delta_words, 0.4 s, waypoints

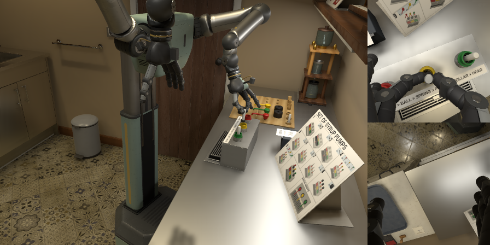R -57 306 826, 0 100 0, 58 0 82, 126, tips 0 -75 145, 23 74 147, 0 74 147, -23 74 147. L 295 538 1238, 32 87 -37, -75 0 -66, 8, tips 0 14 145, 23 -78 145, 0 -12 146, -23 -79 145. Base. Camera 1626, 2 44 90, 100 -3 0

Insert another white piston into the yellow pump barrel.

R right 0 tipaway 0 L right 2 down 18 near 1 tipaway 0 close 8t500497499i500493496m500505498r500493496 B500500500
